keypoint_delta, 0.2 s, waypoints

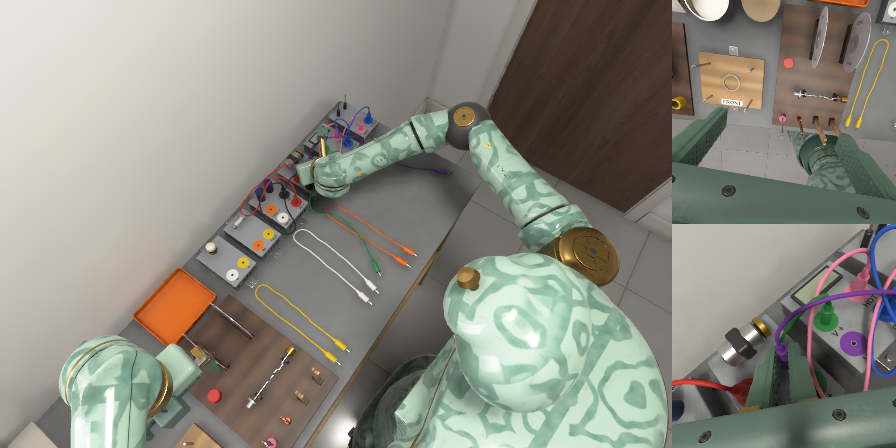R -58 917 645, -26 70 67, 93 -1 37, 11. L -222 660 53, 0 100 0, 67 0 74, 110. Base. Camera 974, 0 89 45, 100 0 0

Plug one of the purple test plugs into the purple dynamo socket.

R501516502510501503491501495 L499500501 B500500500
